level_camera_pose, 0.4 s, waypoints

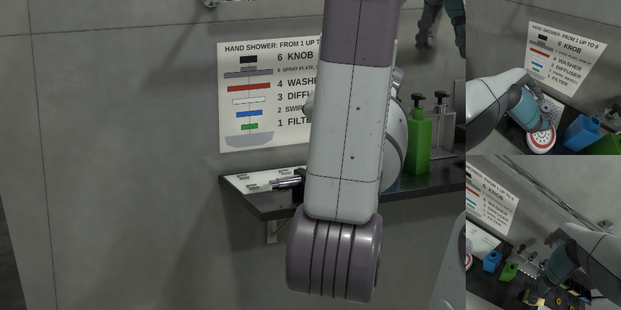R 439 261 1635, 0 100 0, -38 0 92, 119, tips 21 -14 152, 30 130 154, 6 130 155. L 208 409 1516, 32 71 63, 89 0 -45, 32, tips 22 -22 153, 22 -95 155, 9 -56 78. Camera 532, -1 29 96, 100 2 0
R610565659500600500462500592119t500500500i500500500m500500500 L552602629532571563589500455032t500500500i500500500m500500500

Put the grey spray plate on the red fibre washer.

L552604629532571563589500455017t501484498i502516498
